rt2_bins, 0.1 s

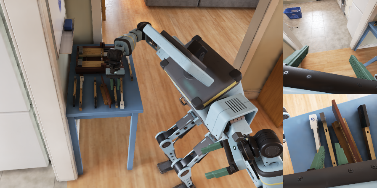R 400 -355 66, 12 34 -93, 95 -30 1, 28. L 345 413 352, 76 -31 -57, -51 -83 -23, 110. Base. Camera 802 710 1095, -35 -64 -68, -91 42 8

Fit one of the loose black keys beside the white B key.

0 128 128 120 128 128 128 190 128 128 128 128 128 128 0 128 128 128
